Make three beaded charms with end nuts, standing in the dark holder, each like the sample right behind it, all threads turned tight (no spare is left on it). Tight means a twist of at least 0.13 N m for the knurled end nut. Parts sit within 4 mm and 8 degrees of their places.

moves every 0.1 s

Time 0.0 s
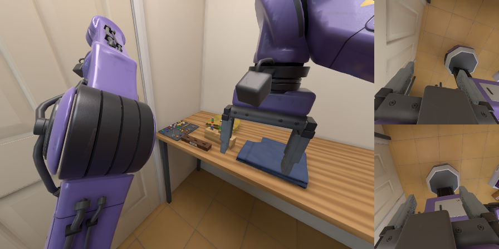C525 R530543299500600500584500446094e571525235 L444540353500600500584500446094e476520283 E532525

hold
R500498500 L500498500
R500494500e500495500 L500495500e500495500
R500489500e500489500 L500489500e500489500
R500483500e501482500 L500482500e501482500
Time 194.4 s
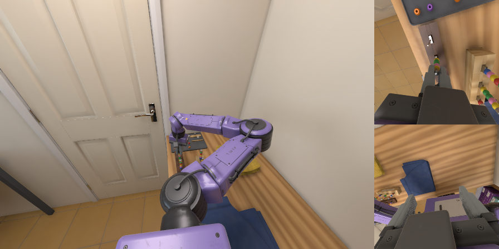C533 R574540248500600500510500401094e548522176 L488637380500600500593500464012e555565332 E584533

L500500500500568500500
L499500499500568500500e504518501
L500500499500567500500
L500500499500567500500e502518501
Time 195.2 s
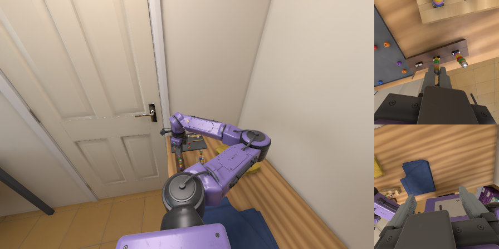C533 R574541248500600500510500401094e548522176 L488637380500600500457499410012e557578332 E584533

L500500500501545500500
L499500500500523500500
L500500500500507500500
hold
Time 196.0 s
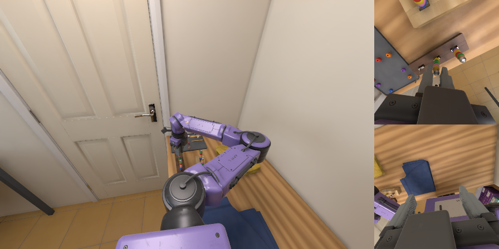C533 R574541248500600500510500401094e549521176 L488637380500600500454500411019e557579332 E584533

L499500500500437500500e497484501
L500500499500433500500
L500500499500431500500e497484500
L500500499500431500500
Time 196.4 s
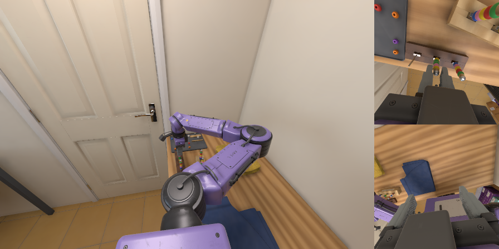C533 R574540248500600500510500401094e548522176 L488637380500600500533500405019e556572332 E584533

L500500500500432500500e497486500
L500500500500432500500
L500500500500431500500e496486500
L500499500500431500500e496488500
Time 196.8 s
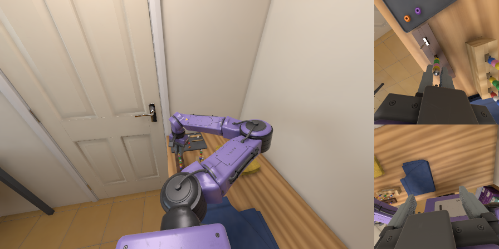C533 R574540248500600500510500401094e548522176 L488637380500600500592500461019e555567332 E584533

L500499500500431500500
L500499500500432500500e496489500
L500500500500432500500
L500500500500432499500e497491500
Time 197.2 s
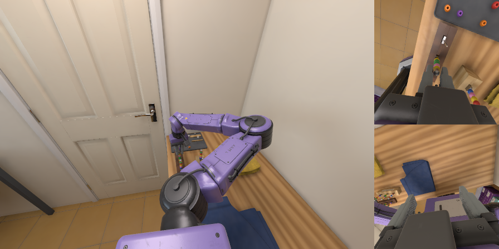C533 R574540248500600500510500401094e548522176 L488637380500600500591500541019e554562331 E584533

L500500500500431499500
L500500499500431500500e497491499
L500500499500431500500e497492499
L500500500500431500500
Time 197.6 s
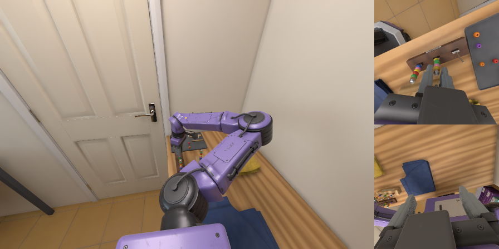C533 R574540248500600500510500401094e548522176 L488637380500600500530500595019e553559331 E584533

L500500500500431500500e497493500
L500499500500431500500
L500500500500432500500e498495500
L500500500500432500500
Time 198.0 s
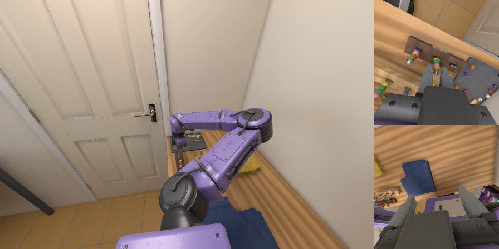C533 R574540248500600500510500401094e548522176 L488637380500600500450500587019e552556331 E584533

L500500500500432500500e498496500
L500499500500431500500
L500499500500431500500e498497499
L500500500500431500500
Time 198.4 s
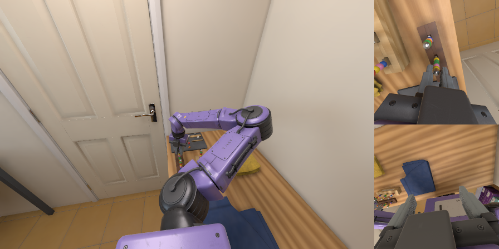C533 R574540248500600500510500401094e548521176 L488637380500600500402500521019e550554331 E584533

L500500499500435500496e498498500
L500500500500454500500
L500500500500479500490
L500500500500514500500
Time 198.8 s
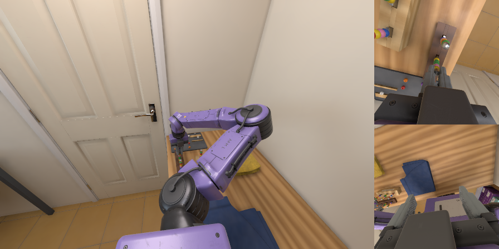C533 R574540248500600500510500401094e548522176 L488637380500600500404500473012e550553331 E584533

L500500500500542500500e502504500
L500500500500560500500
L500500500500567500500e504507500
L500500500500568500500
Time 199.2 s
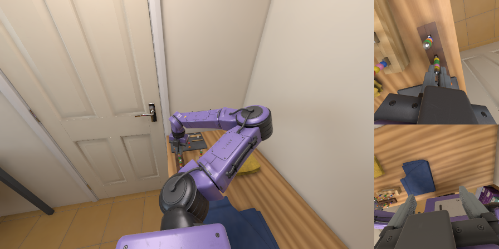C533 R574540248500600500510500401094e548522176 L488637380500600500409500541012e550554331 E584533

L500500499500568500500e503507501
L500500499500568500500
L500500499500568500500e503508501
L500500500500568500500
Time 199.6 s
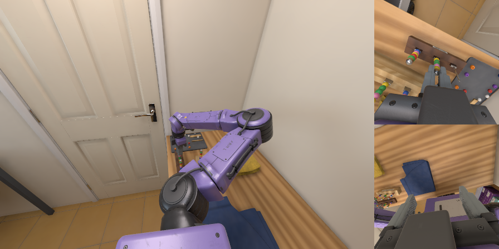C533 R574540248500600500510500401094e548522176 L488637380500600500468500595012e552556331 E584533

L500500500500568500500e503509501
L500500500500568500500
L500500500500568500500e503509501
L500500500500568500500e504511501
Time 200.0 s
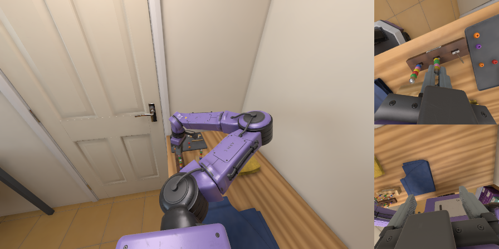C533 R574540248500600500510500401094e548522176 L488637380500600500548500588012e553558331 E584533

L500500500500568500500
L500500499500568500500e503510501
L500500499500568500500
L500500499500568500500e503511501
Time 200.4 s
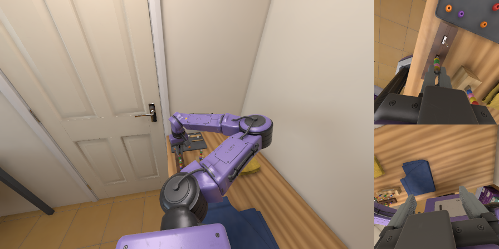C533 R574540248500600500510500401094e548522176 L488637380500600500597500524012e554562331 E584533

L500500500500568500500e504513501
L500500500500568500500
L500500500500567500500e504515501
L500500500500567500500
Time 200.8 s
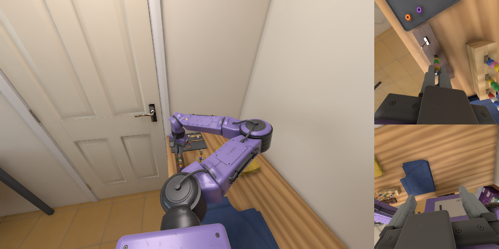C533 R574540248500600500510500401094e548522176 L488637380500600500584500446012e555566332 E584533

L500500500500568500500e504515500
L500500500500568500500
L500500500500568500500e504518500
L500500500501568500500
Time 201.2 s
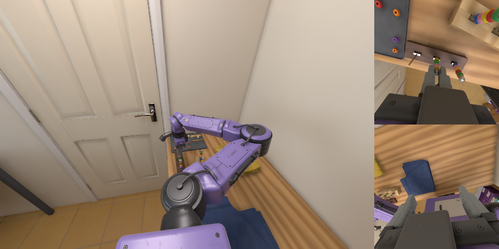C533 R574540248500600500510500401094e548522176 L488637380500600500517500401012e556571332 E584533

L499500500501568500500e502520501
L500500500501568500500
L500500500500564500500e501520501
L500500500500545500500
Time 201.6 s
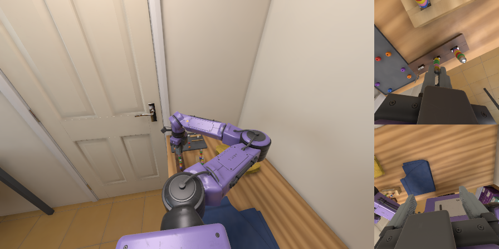C533 R574540248500600500510500401094e548521177 L488636380500600500441500419012e557577332 E584533

L500500500500523500500
hold
L500500499
hold
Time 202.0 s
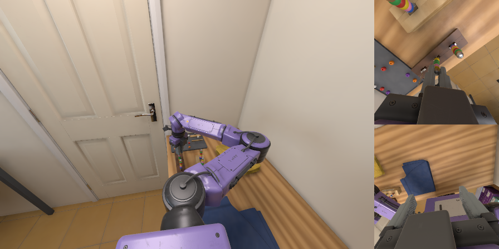C533 R574540248500600500510500401094e548521177 L488636380500600500432500427012e557579332 E584533

L500500499500497500510
L500500500500481500507
L500500500500463500500e498489501
L500500500500446500500
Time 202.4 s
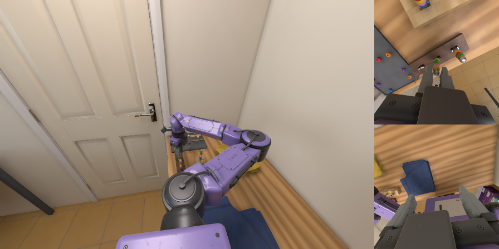C533 R574540248500600500510500401094e548522177 L488637380500600500454500411019e557578332 E584533

L500500499500438500500e498485500
L500500500500433500500
L500499500500432500500e497484500
L500499500500431500500
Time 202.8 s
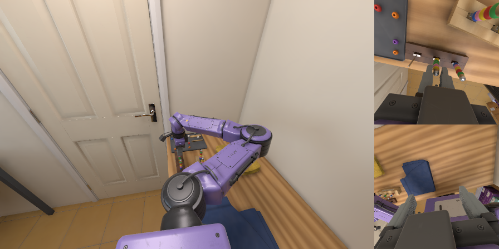C533 R574541248500600500510500401094e548522176 L488637380500600500532500405019e556572332 E584533

L499499500500431500500e496485500
L500500500500431500500
L500500500499432500500e497489500
L500500500499432500500
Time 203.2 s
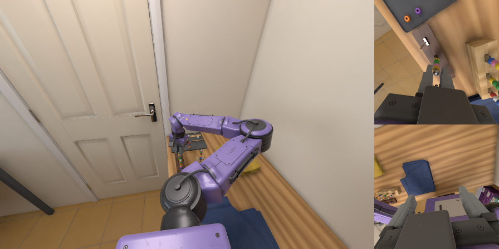C533 R574540248500600500510500401094e548522176 L488637380500600500592500460019e555566332 E584533

L500500500500432500500e496488500
L500500500500431500500e496488500
L500500499500431500500e497490499
L500499499500431500500e497490499
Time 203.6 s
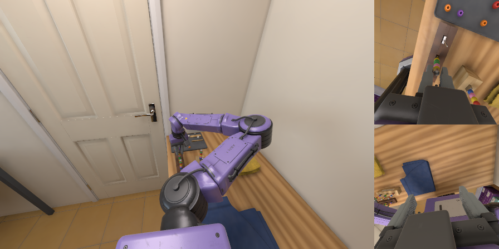C533 R574540248500600500510500401094e548521176 L488637380500600500591500542019e554562332 E584533

L500499500500431500500e497490499
L500499500500432500500
L500500500500432500500e496492500
L500500500500432500500
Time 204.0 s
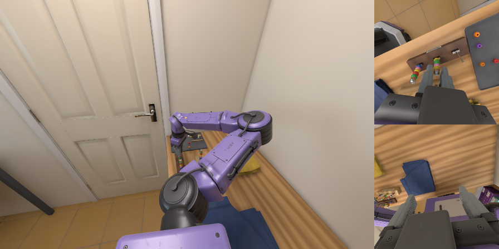C533 R574540248500600500510500401094e548521176 L488637380500600500531500595019e552558331 E584533

L500500500500431500500e498494500
L500500500500431500500
L500500500500431500500e498495500
L500500500500431500500
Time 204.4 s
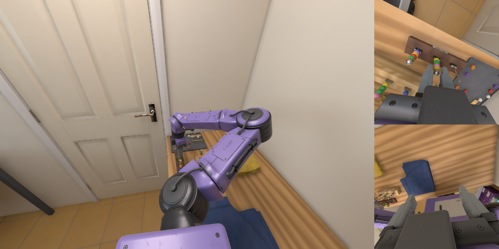C533 R574540248500600500510500401094e549522176 L488637380500600500450500586019e551556331 E584533

L500500500500432500500e498496499
L500499500500432500500
L500499500500431500500e499497499
L500499500500431500500
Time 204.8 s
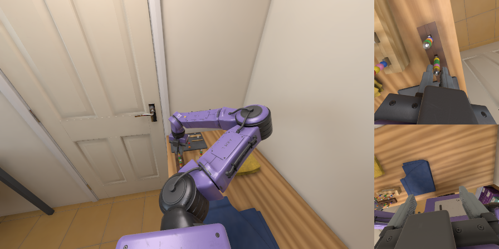C533 R574540248500600500510500401094e548522176 L488637380500600500402500521019e550554331 E584533

L500500499500435500496e500498499
L500500499500454500500
L500500500500479500490
L500500500500514501500
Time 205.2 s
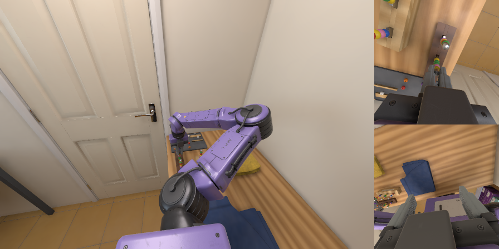C533 R574540248500600500510500401094e548522176 L488637380500600500404500473012e550553331 E584533

L500500500500542501500e502503500
L500500500500560500500e503505500
L500500500500567500500
L500500500500568500500e502505501
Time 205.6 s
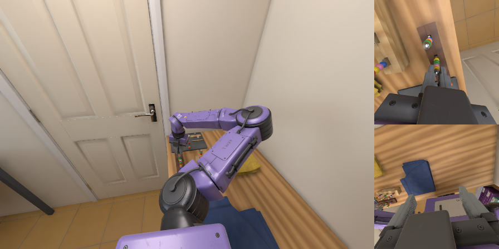C533 R574540248500600500510500401094e548522176 L488637380500600500409500541012e550554331 E584533

L500500500500568500500e503506501
L500500500500568500500
L500500500500568500500e502506501
L500500499500568500500e502507501
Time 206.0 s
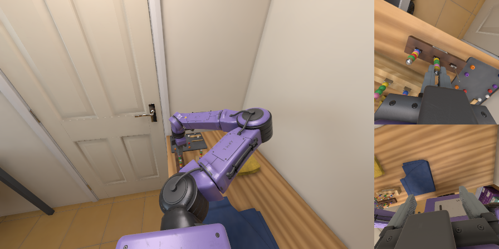C533 R574541248500600500510500401094e549522176 L488637380500600500468500595012e551556331 E584533

L500500499500568500500e503509501
L500500500500568500500
L500500500500568500500e502508501
L500500500500568500500
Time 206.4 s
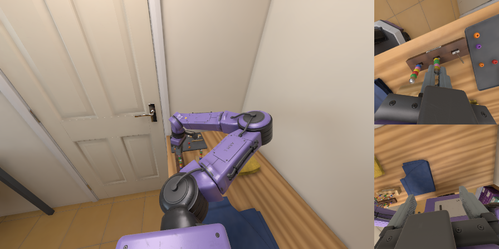C533 R574540248500600500510500401094e548521176 L488637380500600500548500588012e552558331 E584533

L500500500500568500500e503511501
L500500500500568500500
L500500500500568500500e504512501
L500500500500568500500
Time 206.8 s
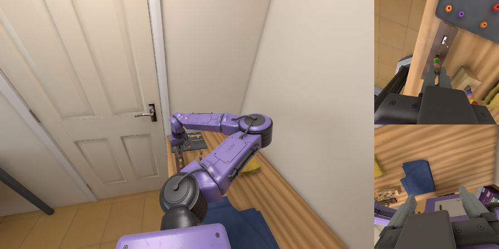C533 R574540248500600500510500401094e548521176 L488637380500600500597500525012e554561332 E584533

L500500499500568500500e504513501
L500500499500568500500
L500500499500568500500e504515501
L500500500500568500500
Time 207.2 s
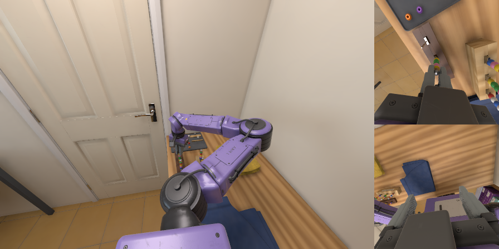C533 R574540248500600500510500401094e548522176 L488637380500600500584500446013e555565332 E584533

L500500500500568500500e505517500
L500500500500568500500
L500500500501568500500e504518500
L500500500501568500500
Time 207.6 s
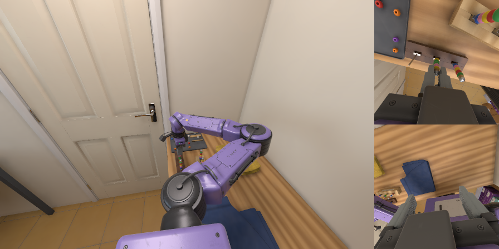C533 R574540248500600500510500401094e548522176 L488637380500600500517500402013e556571332 E584533

L500500499500568500500e503517500
L500500500500568500500
L500500500500565500500e501518501
L499500500500546500500
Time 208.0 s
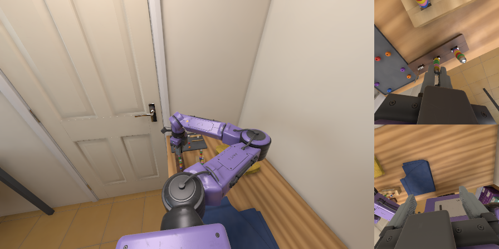C533 R574540248500600500510500401094e548521176 L488637380500600500441500419013e557576332 E584533

hold
L500500500500507500500
hold
hold
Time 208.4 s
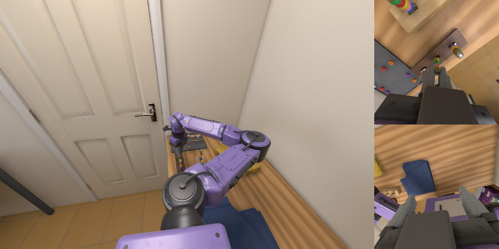C533 R574540248500600500510500401094e548521176 L488637380500600500432500427012e557578332 E584533

L500500500500500500510
hold
hold
hold
L500499499
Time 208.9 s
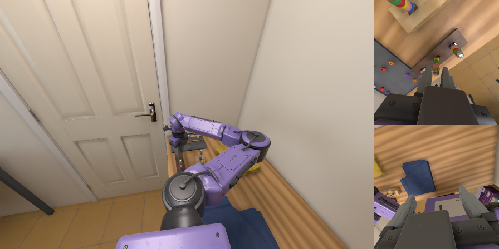C533 R574540248500600500510500401094e548521176 L488637380500600500432500427022e557578332 E584533

L500493499
L501486501
L503476511
L507471523e494487506
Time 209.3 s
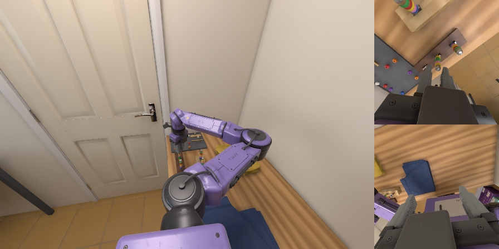C533 R574540248500600500510500401094e548521177 L489631382500600500432500427022e557576332 E584533

L512478540e490490512
L516489553e485491517
L518498562e480493522
L518502565e476495525
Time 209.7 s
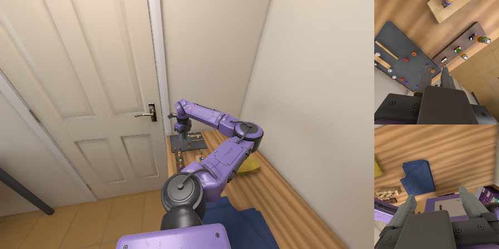C533 R574540248500600500510500401094e548521176 L494627400500600499432499427022e552572338 E584533

L516511562e474503527
L514522555e475510525
L512540539e482521519
L511553525
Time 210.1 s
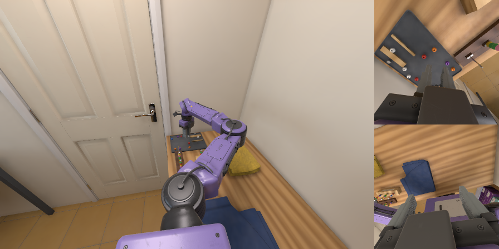C533 R574540248500600500510500401094e549522176 L499636418500600499432499427022e543575346 E584533

L511555519
L511546520
L508530520
L506517516
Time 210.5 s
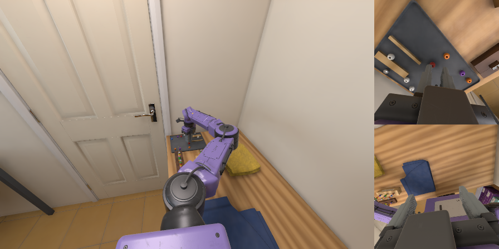C533 R574540248500600500510500401094e548522176 L502651425500600499432499427022e539583350 E584533

L503508510
hold
hold
hold
hold
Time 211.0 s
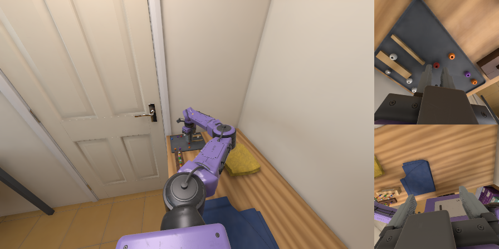C533 R574540248500600500510500401094e548522176 L503652427500600500432500427022e537584351 E584533

L500508500
L500516500e499511500
L499521500
L500519500
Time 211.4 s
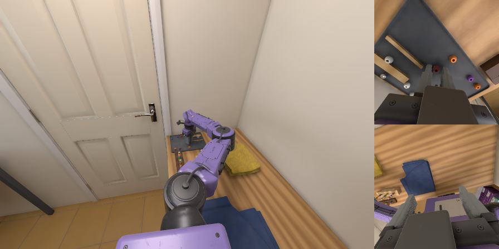C533 R574540248500600500510500401094e548521176 L503657427500600500432500427022e537586351 E584533

L500512500
hold
hold
L499500499501500500489
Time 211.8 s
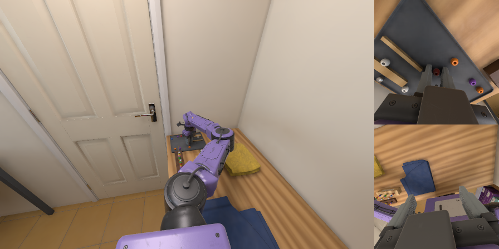C533 R574540248500600500510500401094e548522176 L503660427500600500432500427022e537588351 E584533

hold
L500500500500500500500
hold
hold
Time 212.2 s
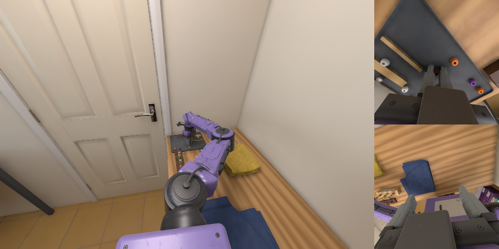C533 R574540248500600500510500401094e548521176 L503660426500600500432500427014e537588351 E584533

L500499500500500500496
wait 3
L500493500
L499485499500499500500
L497472494500495500500
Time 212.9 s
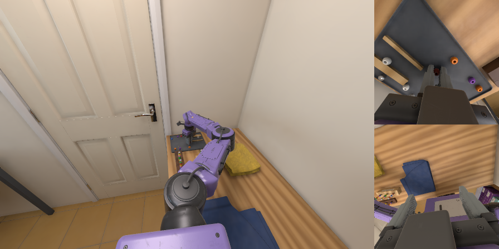C533 R574540248500600500510500401094e548521176 L503657426500600500432500426014e537587351 E584533

L494463488500489500500e510482494
L491462481500483500500
L488467477500479500500
L487472475499477500500
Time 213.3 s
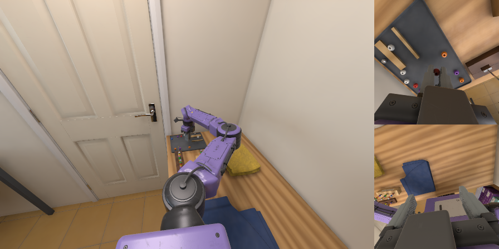C533 R574540248500600500510500401094e548522176 L500645421500600501446501416014e541580348 E584533

L486475475499477500500
L486475474499476500500e509484491
L486476474499476500500e509488491
L486478473499476500500
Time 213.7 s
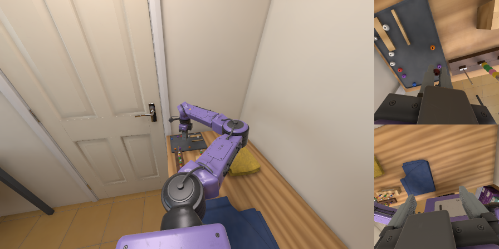C533 R574540248500600500510500401094e548522176 L495636412500600501472500404014e545574345 E584533

L485481472499476500500
L485486471500476500500
L484490470500477500500
L485495471499479500500
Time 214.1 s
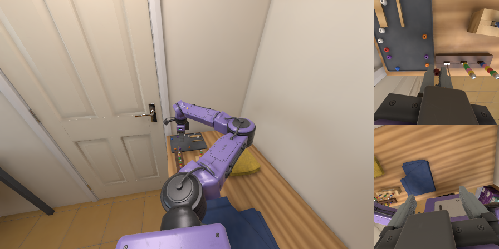C533 R574540248500600500510500401094e548522176 L490631403500600501501501400014e548570341 E584533

L486498474499481500500e504497495
L490500481499486500500e503500497
L493500487500491500500
L496500493500495500500
